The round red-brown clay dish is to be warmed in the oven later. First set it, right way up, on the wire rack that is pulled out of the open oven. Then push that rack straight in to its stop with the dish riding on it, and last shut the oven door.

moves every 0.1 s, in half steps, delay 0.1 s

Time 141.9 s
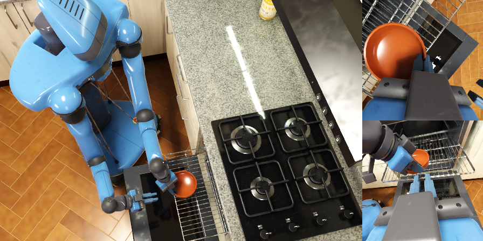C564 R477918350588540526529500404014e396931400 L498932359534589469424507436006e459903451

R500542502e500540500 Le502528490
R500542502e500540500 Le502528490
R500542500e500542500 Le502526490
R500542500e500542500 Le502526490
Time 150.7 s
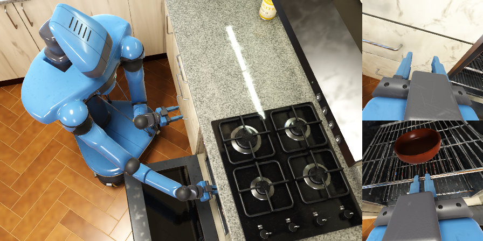C564 R561947368588543521523500403014e441934394 L505921469589523539540500408050e443962504

R514500502
R500500500
hold
L500500500
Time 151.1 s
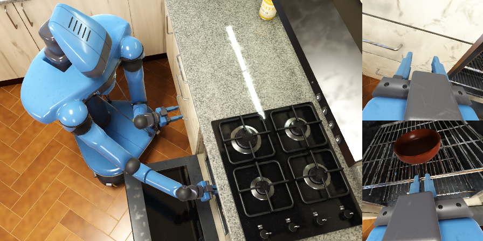C564 R562947368588543521523500403014e441934394 L505921469589523539540500408050e443962504

hold
R502502500 L500500500
hold
hold
R483500496502500500500
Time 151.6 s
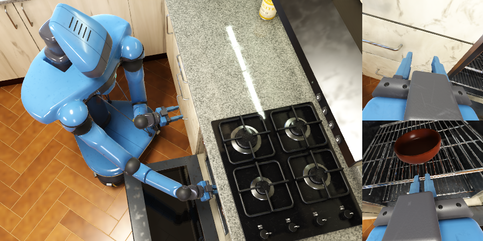C564 R562947368588542521523500403014e441935394 L505921469589523539540500408050e443962504

R456498490504502501500
R425494485506504501500
R404490482510504499500
R393494478512504498500
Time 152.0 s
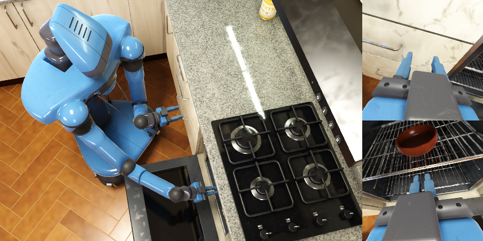C564 R547946365589542521521505402014e431943395 L505921469589523539540500408050e443962504

R391498478514504500530
R392506482516506500500
R393514486520506499500
R395526488524508500500
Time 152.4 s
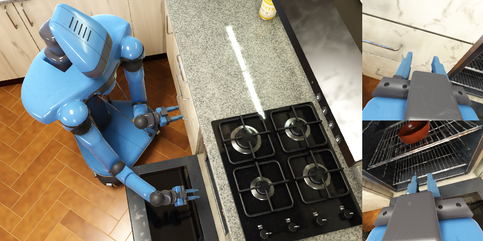C564 R523947361590539521516516403038e415952398 L505921469589523539540500408050e443962504

R395534490526510500500
R398538491528512500500
R400542493530512499500
R400546493532512497500
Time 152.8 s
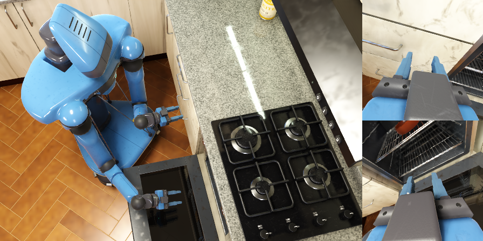C564 R504954358591535521509534406044e404958404 L505921469589523539540500408050e443962504

R400548493532512497500
R400546493530512499500
R400546493530512499500
R400546493532512499500
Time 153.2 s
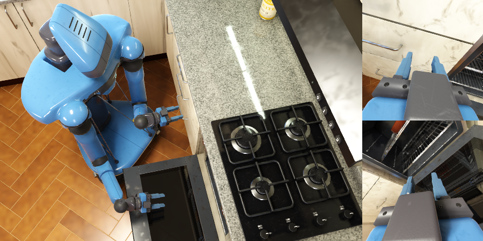C564 R482964357593530520501554416044e391962413 L505921469589523539540500408050e443962504

R400546493532512499500
R400546491530512499500
R400546491530512499500
R400548493530512499500
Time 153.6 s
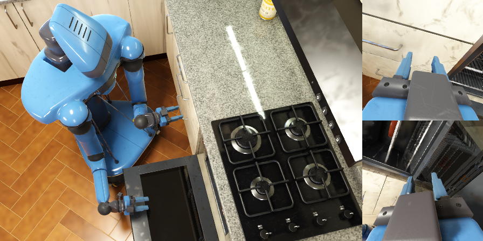C564 R457976354596524517493574433044e385963423 L505921469589523539540500408050e443962504

R400546493530512499500
R400546493533512501500
R400548491533512501500
R408554494532512499500
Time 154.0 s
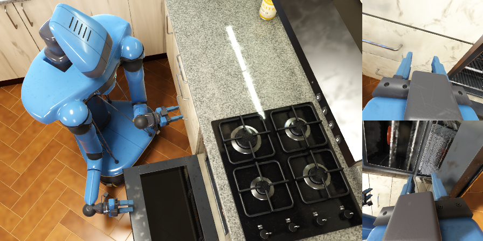C564 R435986352597521513488588454044e383963424 L505921469589523539540500408050e443962504

R417562500534510497500
R441576509535506493500
R468590519535502491500
R492590526531500489500
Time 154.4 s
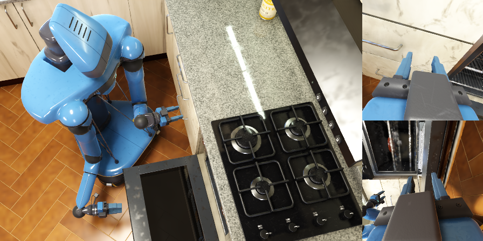C564 R422999354599512512491597479044e381962418 L505921469589523538540500408050e443962504

R506582525527498490500
R514574524523498490500
R513562520519498493500
R508546515516498496500
